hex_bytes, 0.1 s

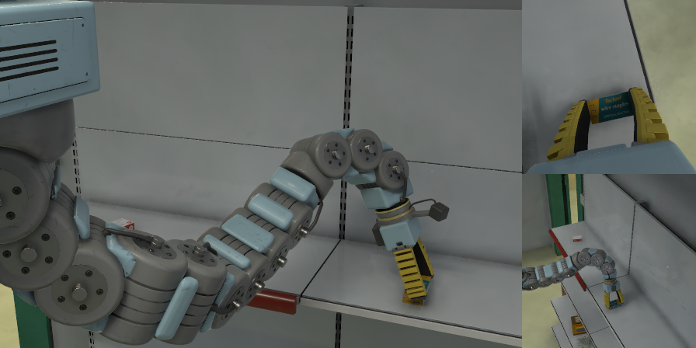R 290 540 1059, 37 92 -15, -37 0 -93, 64. Base. Camera 564, 0 30 95, 100 0 0

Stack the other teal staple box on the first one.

7FE80380C8008008001A5800800800
